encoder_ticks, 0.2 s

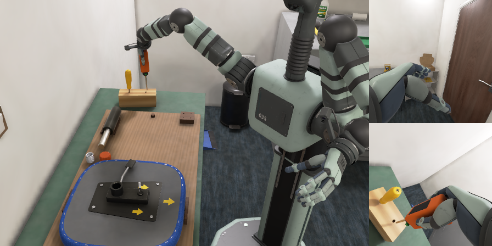R joints 146 42 -70 77 11 -24 36, 163 -796 249, -7 -5 -100, -39 -92 8, 36, tips 12 7 105, 16 56 105, 3 56 105, -11 56 102. L joints 170 -18 -66 144 -69 19 31, 434 309 469, 75 -47 -47, -61 -76 -23, 81, tips 13 10 103, 18 -89 104, 3 -89 105, -11 -90 102. Torso joints 762. Base. Camera 944 594 992, -49 -65 -58, -81 59 2
3712,2523,1254,2926,2172,1779,2462,36,12,7,105,16,56,105,3,56,105,-11,56,102,3980,1849,1296,3684,1263,2259,2397,81,13,10,103,18,-89,104,3,-89,105,-11,-90,102,762,0,0,2048

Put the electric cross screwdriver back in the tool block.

3729,2523,1251,2949,2170,1818,2474,21,10,39,98,17,36,97,4,44,100,-10,51,101,3980,1850,1296,3683,1263,2259,2395,81,13,10,103,18,-89,104,3,-89,105,-11,-90,102,762,0,0,2048
